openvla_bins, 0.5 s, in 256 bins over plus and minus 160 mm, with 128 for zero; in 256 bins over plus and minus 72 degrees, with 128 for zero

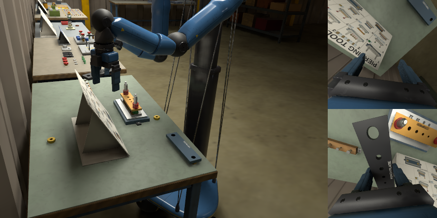R -331 -206 1454, -17 92 35, 78 34 -53, 56. L -213 -92 986, -5 89 44, 80 31 -52, 94. Base. Camera 691, 5 -89 -44

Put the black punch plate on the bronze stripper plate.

177 138 111 129 96 112 124 128 128 128 128 128 128 255 128 128 128
